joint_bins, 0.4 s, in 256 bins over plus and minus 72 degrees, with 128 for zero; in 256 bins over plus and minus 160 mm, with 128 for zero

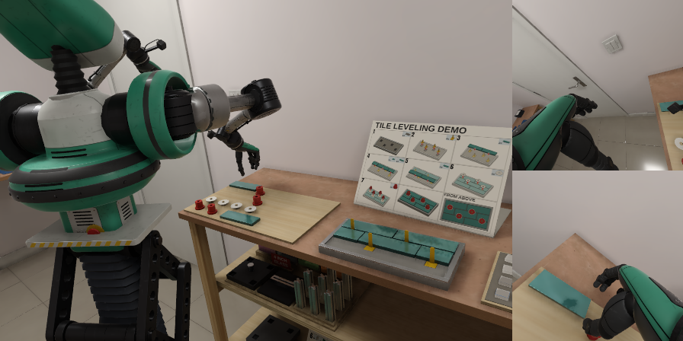R joints 89 36 -112 81 -131 61 -86, 605 -220 952, 3 -1 -100, 87 -48 3, 56, tips 15 11 125, 24 82 126, 6 83 125, -10 40 66, -21 39 60. L joints 86 19 -50 87 47 -106 47, 548 60 1295, 0 0 -100, -100 0 0, 96, tips 15 12 123, 21 -106 124, 4 -106 125, -13 -107 122, -28 -104 102. Torso joints 374. Base. Camera -705 -555 1412, 92 21 -33, 18 -97 -13

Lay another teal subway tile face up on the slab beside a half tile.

120 112 129 105 130 123 125 150 128 128 128 128 128 128 128 128 128 128 128 128 128 128 128 128 128 128 128 128 128 128 255 128 128 128 128 128 128 128 128 128 128 128 128 128 128 128 128 128 128 128
